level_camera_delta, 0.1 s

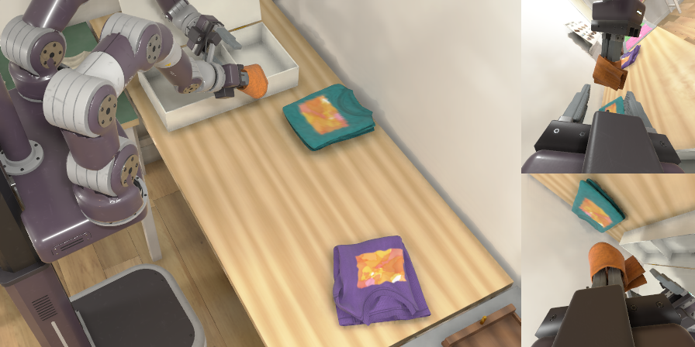R -32 1075 1162, 60 58 56, -79 52 30, 7. L -82 1079 1250, 65 12 -75, -47 84 -27, 63. Base. Camera 1313, 0 78 63, 100 0 0

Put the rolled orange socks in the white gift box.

R500500500500500500493 L507491503506509510504
